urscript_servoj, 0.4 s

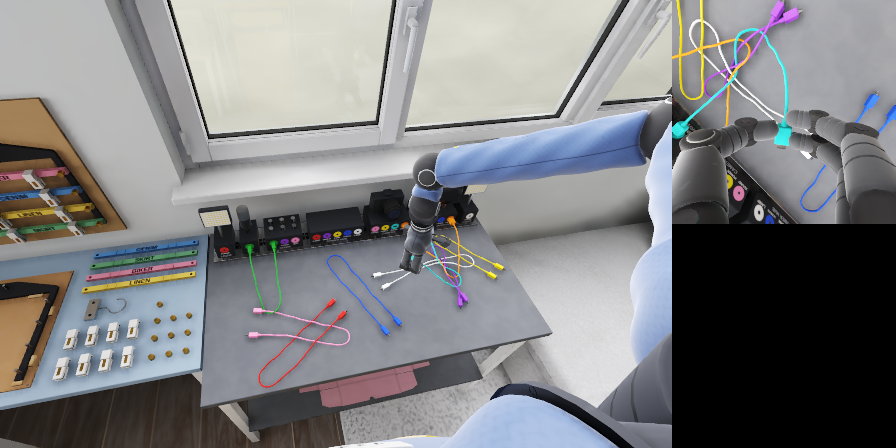R joints 78 56 -113 103 -65 -18 5, 630 -407 111, -1 -15 -99, -66 75 -10, 9, tips 0 -18 158, 15 11 161, -15 17 160. Torso joints 892. Base. Head -16 49. Camera 131 37 961, 63 -21 -75, -28 -96 3
servoj([1.3693, 0.9828, -1.9708, 1.8042, -1.1299, -0.3087, 0.0905])
rq_move(239)
set_thumb([0.000, -0.018, 0.158])
set_index([0.015, 0.011, 0.161])
set_middle([-0.015, 0.017, 0.160])
set_torso([0.892])
set_base([0.000, 0.000, 0.0000])
set_head([-0.2839, 0.8511])

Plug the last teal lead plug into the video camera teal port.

servoj([1.3419, 0.8549, -1.9063, 1.5092, -1.2095, -0.1193, 0.4396])
rq_move(255)
set_thumb([0.000, 0.002, 0.145])
set_index([0.015, -0.006, 0.149])
set_middle([-0.015, -0.001, 0.150])
set_base([0.000, 0.000, -0.0002])
